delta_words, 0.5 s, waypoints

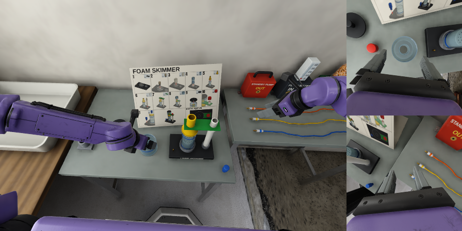R 370 485 384, -29 88 37, 76 -2 65, 48. L -126 579 293, 13 92 37, 94 0 -34, 91. Base. Head 3 53. Camera 689, 0 80 60, 100 0 0

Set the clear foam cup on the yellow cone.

R right 0 L right 10 down 71 away 26 cw 1 B500500500
